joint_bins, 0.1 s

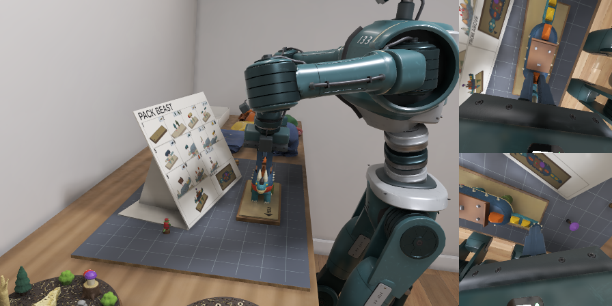R joints 81 39 -99 126 -105 83 55, 327 -110 122, 1 0 -100, 56 -83 1, 0. L joints 83 35 -102 124 -105 68 3, 326 52 117, 1 -21 -98, -100 -2 0, 11. Torso joints 460. Base. Camera 281 1112 461, 12 -95 -28, -99 -15 7

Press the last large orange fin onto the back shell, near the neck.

129 128 129 129 129 129 129 0 129 128 129 129 130 129 129 0 128 128 128 128
